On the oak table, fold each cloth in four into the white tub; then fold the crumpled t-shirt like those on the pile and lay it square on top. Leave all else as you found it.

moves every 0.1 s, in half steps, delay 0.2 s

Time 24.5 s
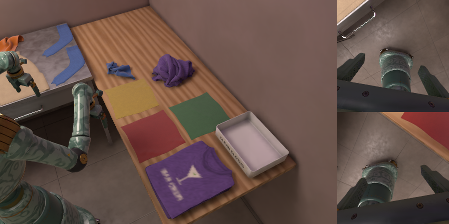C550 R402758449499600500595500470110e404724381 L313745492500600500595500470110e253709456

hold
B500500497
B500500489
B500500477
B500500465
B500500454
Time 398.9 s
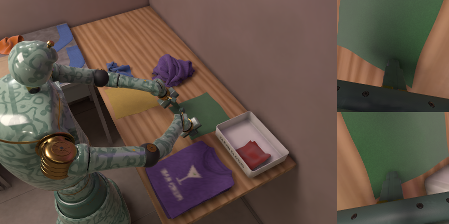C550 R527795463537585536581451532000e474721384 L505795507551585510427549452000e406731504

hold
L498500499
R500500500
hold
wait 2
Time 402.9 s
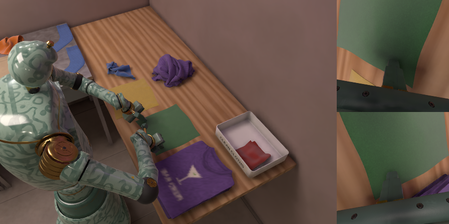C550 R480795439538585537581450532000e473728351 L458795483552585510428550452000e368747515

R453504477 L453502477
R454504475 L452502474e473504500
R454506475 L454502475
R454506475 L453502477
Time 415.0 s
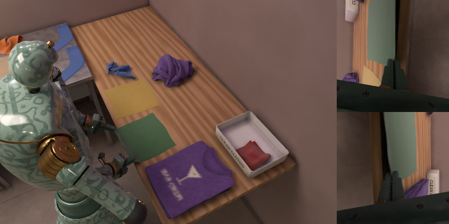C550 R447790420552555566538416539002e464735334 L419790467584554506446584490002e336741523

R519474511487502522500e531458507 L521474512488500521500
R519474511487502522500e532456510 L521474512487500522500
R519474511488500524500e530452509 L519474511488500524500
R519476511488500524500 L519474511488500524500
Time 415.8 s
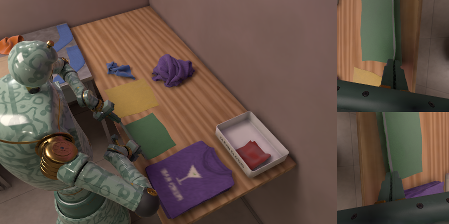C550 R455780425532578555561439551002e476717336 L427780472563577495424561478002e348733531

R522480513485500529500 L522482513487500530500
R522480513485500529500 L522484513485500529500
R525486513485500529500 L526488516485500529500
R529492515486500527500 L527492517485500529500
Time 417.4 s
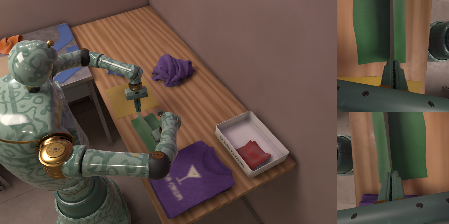C550 R480777438469593522579512560002e485697359 L452778486501592462406489469002e383720532

R521518512497500505500 L522518513498500506500
R521518512497500505500 L524518514499498504500
R524518512497502505500 L522518513499500504500
R522518510497502505500 L521516512499500504500
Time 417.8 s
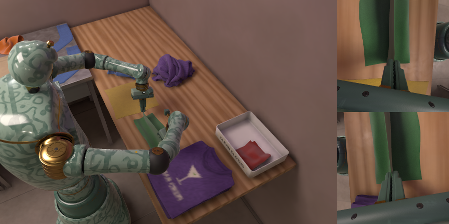C550 R484781441465591520578517560002e484702366 L457781488496591459406482470002e389721528

R520520509 L521518512
R519520508 L518522513
R518522510 L516524511
R518520510 L516520511
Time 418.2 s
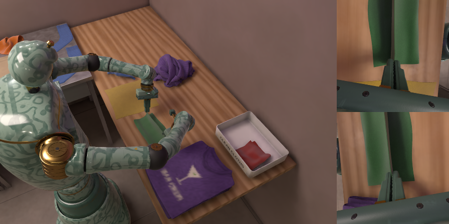C550 R489785444461590518578521559002e482706373 L462785492493591458407479470002e395722524

R511514505 L510512507
L503504502
hold
hold
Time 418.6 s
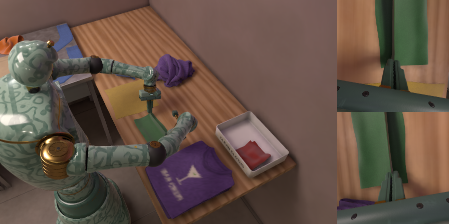C550 R492789446462591518578521559002e480709378 L465789493493591458407479470002e398723520

R501498498500500500518 L499500502499500502518
R504500501 L500502503
R505502503500500500522 L504500501500500500511
R507498505502498497500 L508498503502500497500
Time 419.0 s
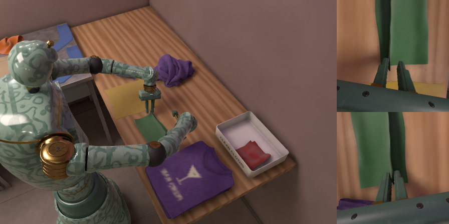C550 R492789445462591518578521559008e480709378 L465789493493591458407479470019e398724520

R510494507503498492510 L508494506505500493510
R511492505504500491500 L508492506504500491500
R509488504504500491505 L508488506504500491500
R509476501506500487500 L504476508506500487500
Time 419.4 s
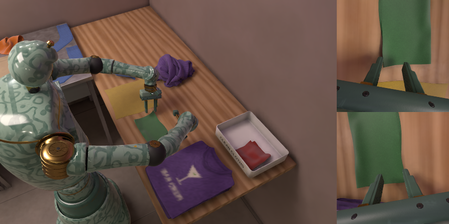C550 R494789447465592519578517560040e480709378 L466789494496591460406482469040e398723520

R506462502508500486505e515462464 L503462510509500484500
R502454501509500484500 L500456510509500484500
R499456502509500484500 L502456511508500486500
R498472499 L501472506504500491500
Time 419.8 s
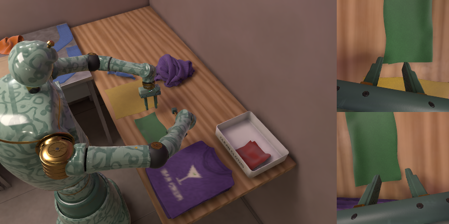C550 R496783447473593524579507561050e483705374 L468783496505593465405493469040e395722524

hold
R500498500500500500500 L500500500
hold
hold
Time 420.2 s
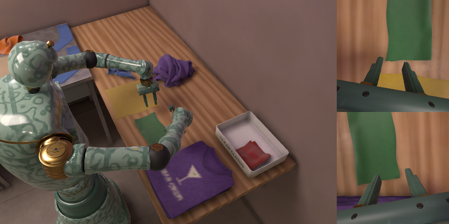C550 R496778447479594527580501561050e484700369 L468779497510594467405499468040e391720528

hold
hold
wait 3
R489498505499488494508 L481486513499494494500
R481498509498476486515 L464474531500488490500
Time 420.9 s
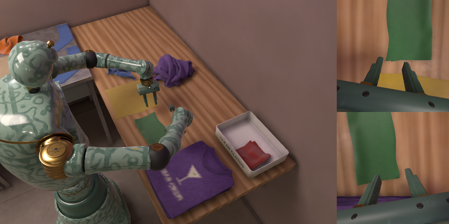C550 R496778447479594527580501560050e484700369 L468779498510594467405499469040e391720528

R475496512497472483500 L451470542498486489500
R474494513496472485508 L451470542495486489500
R476496510496470485500 L455470539495484489500
R478496511496470485507 L456470538495484489500
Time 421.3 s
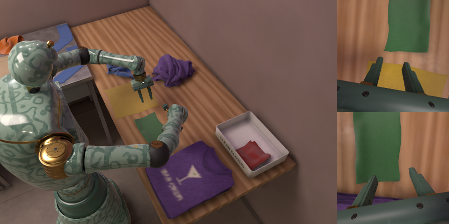C550 R492778449483596522569495572073e484699371 L461774504519593467408505461040e381719534

R476496513494472484500e497484525 L454470538496486488500
R476496513496472485504e497484525 L455472537497488490500
R476502513496470488500 L464480526497492493500
R482508512496468492503 L475490512499496494500
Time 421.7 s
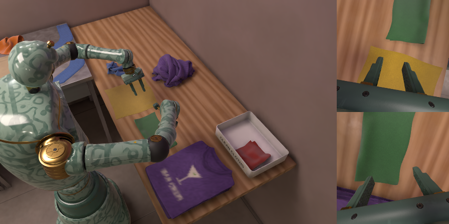C550 R487777452490598516551491586084e484697375 L451767512531590468414512451040e365716540

R482512512496466495500 L479498505499498494500
R482512512496468495504 L479498505498498496500
R481510513496468495500 L479496505500498497500
R481510513496468495503 L481496506501498496500
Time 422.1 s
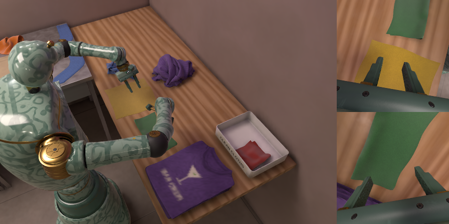C550 R483779454492599512528491595091e483697380 L446766515536588468416515448040e356713542

R481512513496466495500 L479496505499498494500
R482512512495468494504 L478498507
R482510512495468494500 L478496507500498497500
R482510512496468495503 L479496505501498496500
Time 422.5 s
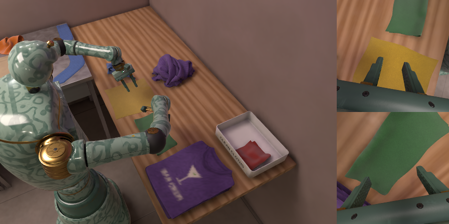C550 R480781457493599508508492599094e481699385 L442765516538587469417517446040e350711543

R482512512496468495500 L479496505499498494500
R481512513496466495504 L481496503499498494500
R482510515496466495500 L479496505
R482510515496468495503 L478496507500498497500
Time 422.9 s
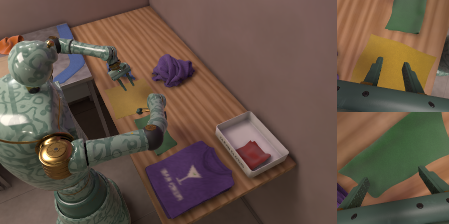C550 R476784460496600503480496598105e478701390 L438764518542585469419520445040e344709543

R484510513496468495500e487502525 L479496505498498496500
R483512510496470495500 L481496506499498494500
R490514508498480496500 L488498504
R496518502
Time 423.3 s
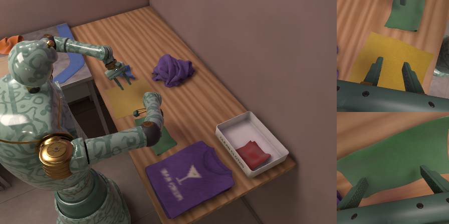C550 R472787463499600500457500590108e476703395 L433764519545584469420522444040e338706543

R500520500
R500522500
R498520499
R498520499
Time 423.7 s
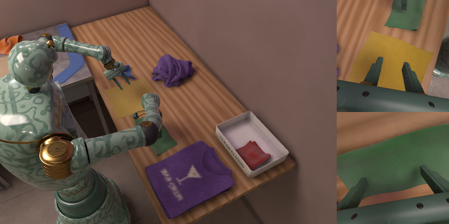C550 R471791463500600499452501588108e474705398 L432764520546584469421523444040e336704543

R501522498
R501520498
R500512500
hold
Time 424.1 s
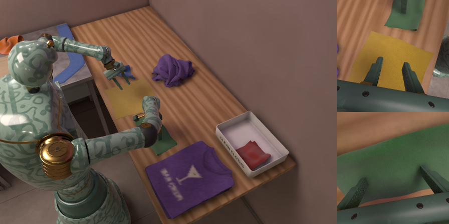C550 R471795463500600499452501588108e473709398 L432764520546584469421523444040e336704543

hold
hold
hold
R498502499
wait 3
R495502497500512500500
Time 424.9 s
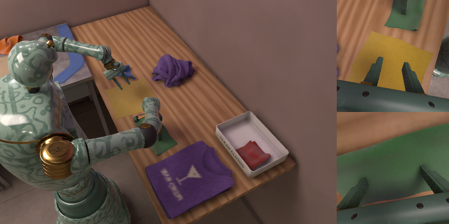C550 R471797463500600500452501588108e472710398 L432764520546584469421523444040e336704543

R490502493500524500500
R490502490498528499500
R490502490498528499500
R490502490500530500500
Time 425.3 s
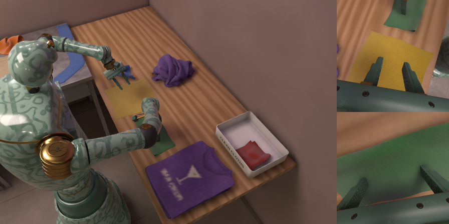C550 R470797463500600500462500592108e473710398 L432764520546584469421523444040e336704543

R490502490500530500500
R489502488498530499500
R489502488498528499500e504490501
R489502488500528500500e506488499
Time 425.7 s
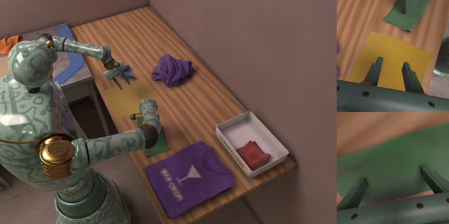C550 R468797461500600500479500598108e473709397 L432764520546584469421523444040e336704543

R489502488499530502500
R490502486499530502500
R490502486500530500500
R490502486500530500500
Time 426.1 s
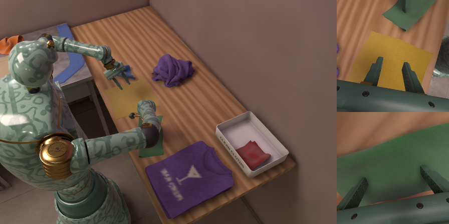C550 R466797459500600499502501600108e475707396 L432764520546584469421523444040e336704543

R490502486500530500500
R491502484500530500500
R491502484500528500500
R491502484500528500500
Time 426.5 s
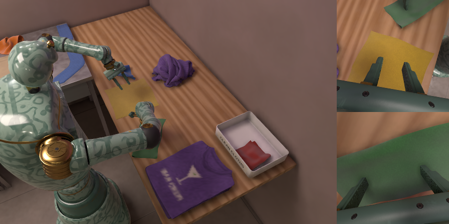C550 R464797456500600499523501597108e476706395 L432764520546584469421523444040e336704543

R491502484500530500500
R493502483502530501500
R493502483502530501500
R493502483500530500500
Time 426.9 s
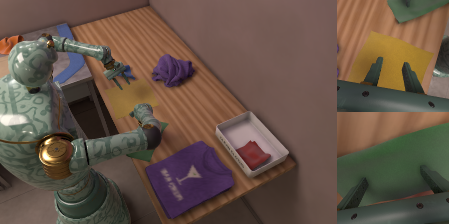C550 R462797453500600499543501590108e477704393 L432764520546584469421523444040e336704543

R494502481500528500500
R494502481500528500500
R493502483500528500500
R494502488500518500500
